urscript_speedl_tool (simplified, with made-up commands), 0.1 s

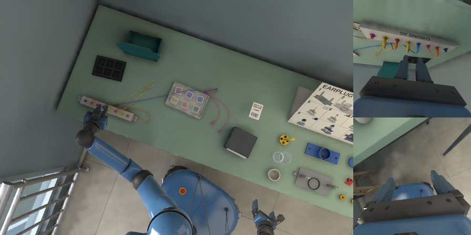R 434 1479 -308, 22 87 44, 80 10 -59, 94. L -346 1357 177, 12 76 64, -97 -6 25, 23. Base. Camera 2245, 0 99 10, 100 0 0

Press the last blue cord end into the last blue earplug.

right: speedl(in_tool([0.000, 0.000, 0.000, 0.00, 0.00, 0.00]), a=5)
right: rq_move(0)
left: speedl(in_tool([-0.180, -0.141, -0.014, 0.13, -0.02, 1.15]), a=5)
left: rq_move(178)
set_base([0.000, 0.000, 0.00])
